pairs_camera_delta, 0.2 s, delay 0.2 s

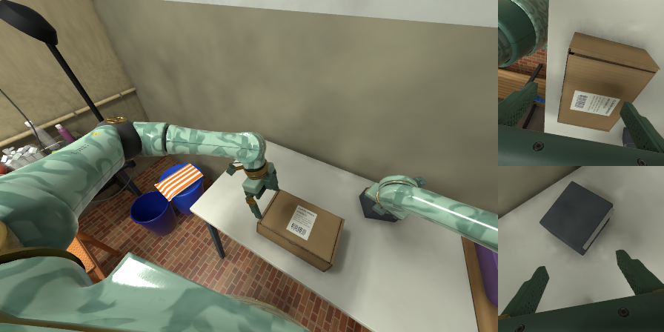R 463 137 617, 44 32 84, 60 58 -54, 90. L 60 112 574, 29 77 57, 53 -62 58, 110. Base. Camera 701, 0 -68 -74

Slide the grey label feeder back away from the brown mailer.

done
